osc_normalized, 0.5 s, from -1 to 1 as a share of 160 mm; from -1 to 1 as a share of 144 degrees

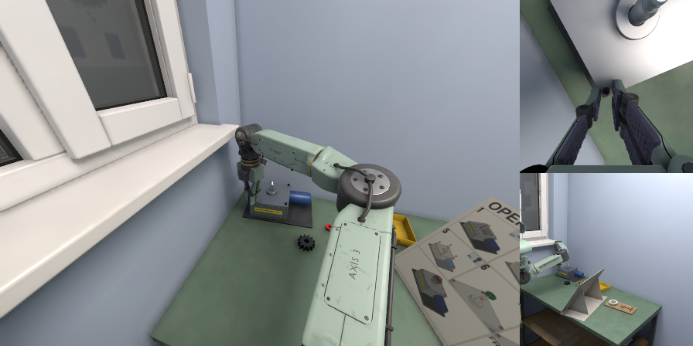R 751 221 101, 0 -1 -100, -34 -94 1, 16. Base. Camera 241 27 536, 82 26 -51, 30 -95 0

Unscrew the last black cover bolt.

[0.030, 0.024, 0.004, 0.000, 0.000, -0.431, 0.87, 0.000, 0.000, 0.000]
